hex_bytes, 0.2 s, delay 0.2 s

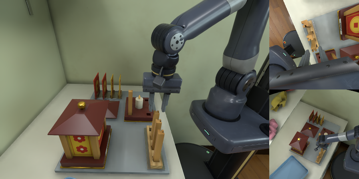R 87 285 372, -1 100 0, -100 -1 0, 32. Base. Camera 477, 2 50 86, 100 -4 0

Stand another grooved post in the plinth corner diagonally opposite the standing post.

7FD80B8BA800800800B51800800800
